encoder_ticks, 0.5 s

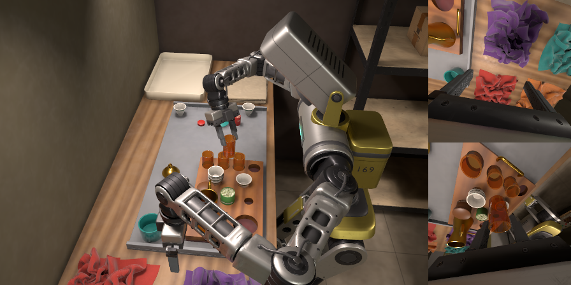R joints 78 55 -73 117 -69 91 110, 328 -150 203, -30 31 -90, -72 -69 0, 43. L joints 107 67 -96 103 -81 99 -144, 420 340 252, 0 0 -100, 0 100 0, 110. Torso joints 372. Base. Camera 274 881 1063, 8 -76 -65, -99 -10 0
2939,2669,1219,3380,1268,3088,3298,43,3270,2815,960,3216,1125,3171,406,110,372,0,0,2048

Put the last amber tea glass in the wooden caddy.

2841,2789,1192,3568,1218,3065,3170,37,3270,2815,959,3216,1125,3171,406,110,372,0,0,2048
